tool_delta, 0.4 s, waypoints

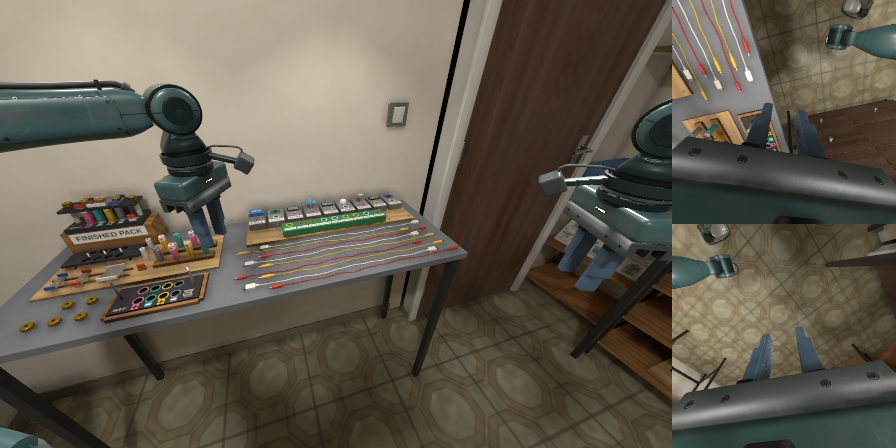R 366 250 267, 1 100 0, 17 -1 99, 30. L -226 246 364, 0 100 0, -17 0 -99, 30. Base. Head 10 32. Camera 494, 0 52 85, 100 0 0

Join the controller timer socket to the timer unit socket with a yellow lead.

R499501501500500500500 L501499501500500500500 B573464556
